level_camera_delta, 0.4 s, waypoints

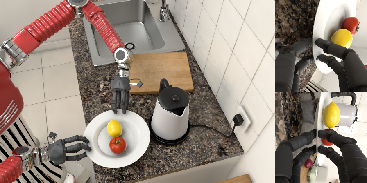R -197 1029 514, 93 20 32, 16 -98 15, 0, tips 19 -11 144, 18 0 143, -18 -1 142, -18 -13 145. L -77 1028 671, -7 60 -80, -17 -80 -58, 0, tips 18 -3 141, 18 -13 146, -18 -11 145, -18 2 143. Camera 1107, 0 80 60, 100 0 0

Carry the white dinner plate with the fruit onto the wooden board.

R486491612503475503500t500521488i500473480m500475482r500535478 L450491634505476502500t500496499i500538470m500534474r500470479
